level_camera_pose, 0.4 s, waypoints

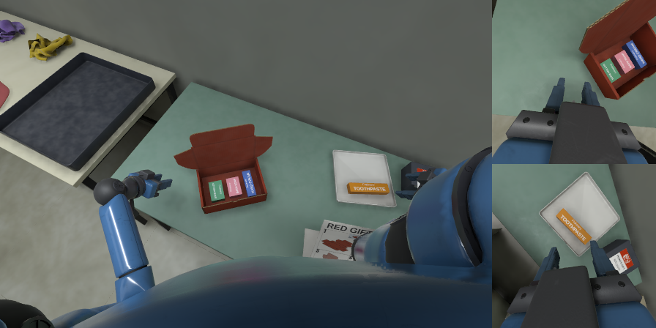R 534 720 315, -19 90 39, 60 -20 78, 62. L -295 765 355, 30 80 52, 89 -4 -46, 35. Base. Head -12 61. Camera 927, 0 88 48, 100 0 0
R633680329481590539560480578062 L426691339530580552589496454035 B500500500 E500500

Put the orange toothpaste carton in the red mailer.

R643696338476595520526487596062 L426691339529580552589496455035 B500499500
